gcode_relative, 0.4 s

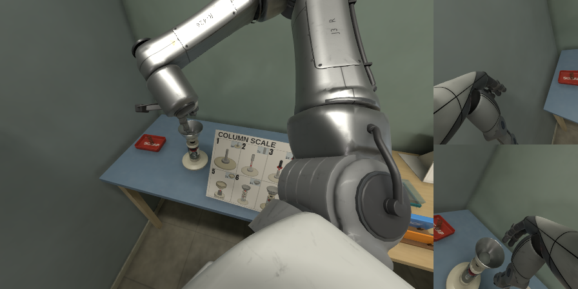R 519 -247 313, 20 -15 -97, 76 -60 24, 64, tips 12 11 134, 26 91 135, 7 91 135, -11 43 71. L 642 206 473, 0 0 -100, -100 0 0, 104, tips 9 10 133, 25 -112 135, 6 -113 135, -11 -113 131. Base. Head -39 44. Camera 118 -52 614, 55 -46 -70, -64 -77 0

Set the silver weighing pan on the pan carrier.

T1 G91 G1 X-47.5 Y5.1 Z-12.8 A6.8 B8.7 C0.5 S96.3
T1 M100 (thumb) -2.2 -14.0 0.0
T1 M100 (index) 0.1 14.1 0.2
T1 M100 (middle) 0.1 13.3 0.1
T2 G91 G1 X0.4 Y-0.2 Z-0.2
